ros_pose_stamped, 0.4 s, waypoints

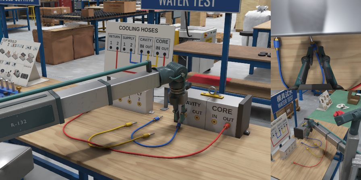R 584 677 56, 6 22 -97, 96 -27 0, 14. Base. Camera 812 -577 610, -31 90 -32, 95 32 -1
pose: {position: {x: 0.5842, y: 0.6770, z: 0.0561}, orientation: {x: -0.791, y: -0.601, z: -0.091, w: 0.071}}
gripper: {position: 0.0138}
base: {forward: 0.0000, left: 0.0000, turn_left: 0.000}

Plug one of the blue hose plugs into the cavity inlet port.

pose: {position: {x: 0.5890, y: 0.6955, z: 0.0561}, orientation: {x: -0.791, y: -0.601, z: -0.091, w: 0.071}}
